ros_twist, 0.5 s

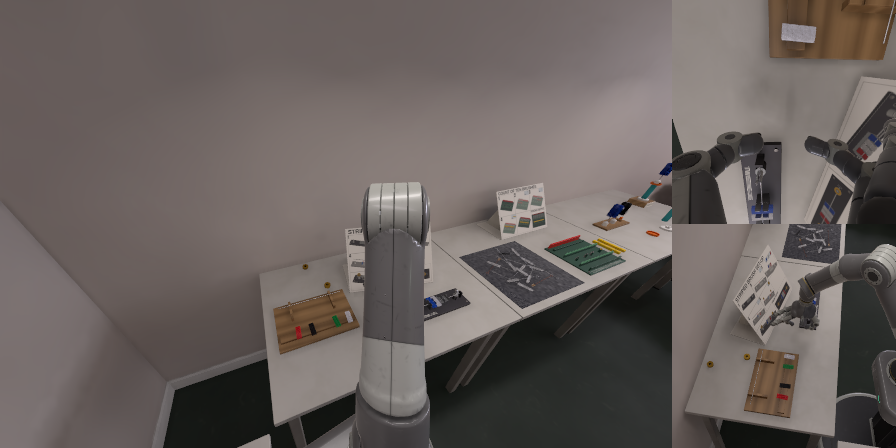R 456 -320 94, 7 -1 -100, 98 -16 7, 50, tips 0 -37 159, 30 124 157, 0 36 161, -30 125 157. Camera 19 116 850, 75 -38 -55, -45 -89 0

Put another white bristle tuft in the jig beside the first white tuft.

twist: {linear: {x: 0.068, y: 0.206, z: -0.016}, angular: {x: 0.00, y: -0.01, z: -0.03}}
gripper: {position: 0.050}
thumb: {thumb_x: 0.000, thumb_y: 0.000, thumb_z: 0.000}
index: {index_x: 0.000, index_y: 0.000, index_z: 0.000}
middle: {middle_x: 0.000, middle_y: 0.000, middle_z: 0.000}
ring: {ring_x: 0.000, ring_y: 0.000, ring_z: 0.000}
